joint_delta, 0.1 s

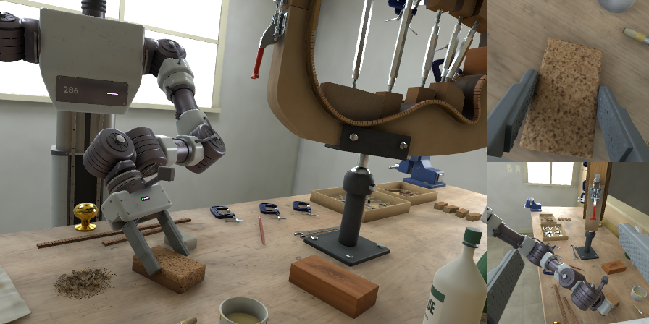R joints 62 66 -19 111 -48 51 -109, 434 -188 478, 6 100 -7, 94 -3 34, 104. L joints 49 10 -61 81 -10 -95 -88, 669 87 25, 62 39 -68, 53 -85 0, 61. Torso joints 740. Camera 1219 -80 326, -87 45 -20, 43 89 12

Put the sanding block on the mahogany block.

L501500508505497494495490
